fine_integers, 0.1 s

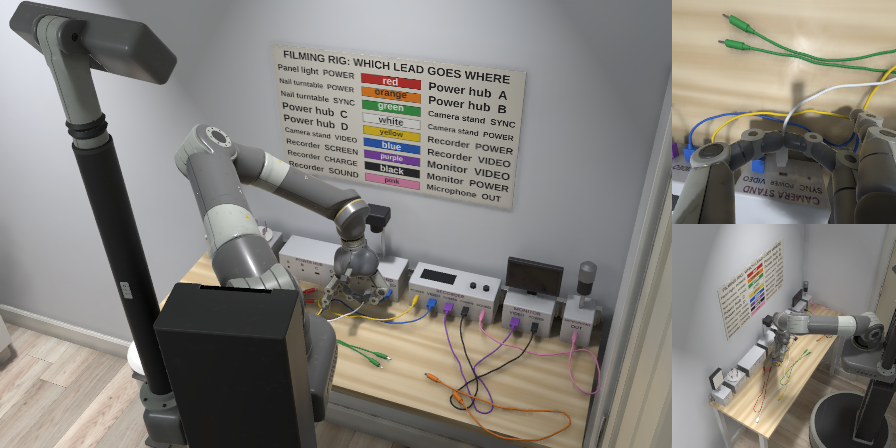R 540 -93 64, -5 -10 -99, 20 97 -11, 0, tips 0 -12 159, 30 95 176, 0 8 161, -30 93 177. Base. Camera -809 -318 1312, 79 17 -59, 16 -99 -6
54049,-9320,6429,-3226,-30785,1675,0,0,-1223,15871,3034,9481,17644,0,800,16081,-3034,9349,17653,0,0,0

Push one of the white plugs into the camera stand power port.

55835,-9589,5217,-2702,-30936,1638,0,0,-244,15273,3034,9448,17659,0,-706,15083,-3034,9444,17611,19,0,-2
